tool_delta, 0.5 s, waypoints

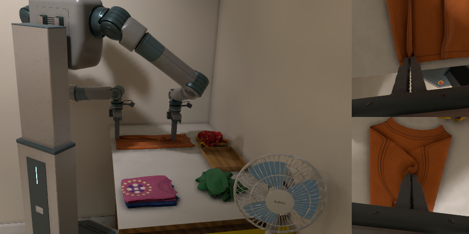R 25 727 1803, -1 100 4, 21 4 -98, 3. L -298 732 1807, -1 100 4, 21 4 -98, 5. Base. Camera 1539, 2 32 95, 100 -5 0

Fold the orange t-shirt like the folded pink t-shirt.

R499506500489500500517 L500508500489500500520 B500500500
